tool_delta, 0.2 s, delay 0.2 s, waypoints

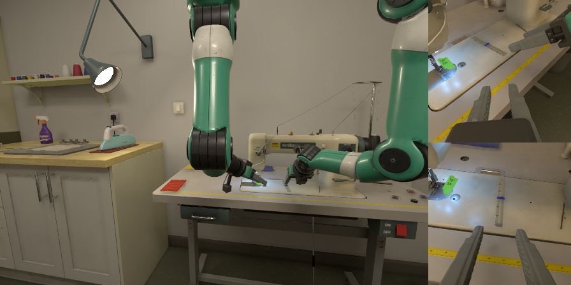R 327 294 788, 11 62 78, 99 0 -15, 44. L 180 273 747, 68 53 51, 60 0 -80, 24. Base. Camera 365, 0 15 99, 100 2 0

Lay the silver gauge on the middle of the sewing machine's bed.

R501499490500501500500 L499499501500500500500 B500500500
